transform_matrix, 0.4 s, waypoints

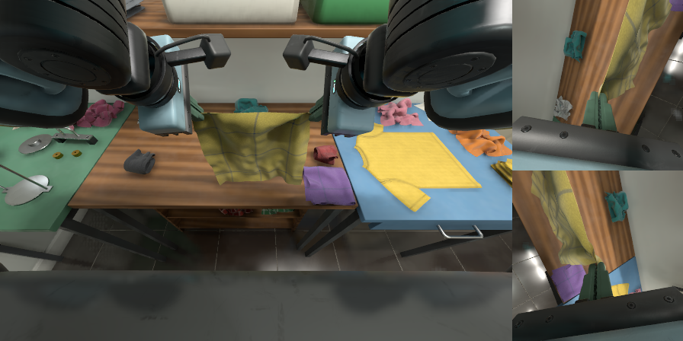R 474 -114 1070, 60 8 -79, 80 -7 60, 2. L 474 114 1070, 60 -8 -80, -80 -7 -59, 2. Base. Head 0 54. Camera 198 0 1271, 58 0 -81, 0 -100 0
right matrix: 0.003 0.799 0.601 0.474 0.994 -0.067 0.083 -0.114 0.106 0.597 -0.795 1.070; gripper: 0.002
left matrix: 0.005 -0.803 0.596 0.474 -0.995 -0.066 -0.080 0.114 0.104 -0.592 -0.799 1.070; gripper: 0.002
base: 0.000 0.000 0.000
head: 0.002 0.949

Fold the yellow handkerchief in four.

right matrix: 0.000 0.903 0.430 0.437 0.994 -0.045 0.096 -0.114 0.106 0.428 -0.898 1.066; gripper: 0.000
left matrix: 0.001 -0.902 0.432 0.436 -0.995 -0.046 -0.094 0.116 0.104 -0.429 -0.897 1.068; gripper: 0.000
head: 0.001 0.948
